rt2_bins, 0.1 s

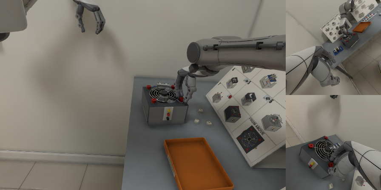R 541 -218 113, 0 3 -100, 50 87 3, 22, tips 16 32 134, 26 70 135, 7 70 135, -11 44 71. L 502 257 270, 0 -1 -100, -56 83 0, 49, tips 13 -18 134, 25 -84 135, 6 -84 135, -11 -84 131. Base. Camera -1 -447 438, 69 52 -50, 63 -77 7

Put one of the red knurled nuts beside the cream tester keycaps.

0 128 128 128 128 127 92 202 128 128 128 128 128 128 128 128 128 128 128 128 128 128 128 128 128 128 133 128 128 128 128 128 128 128 128 128 128 128 128 128 128 128
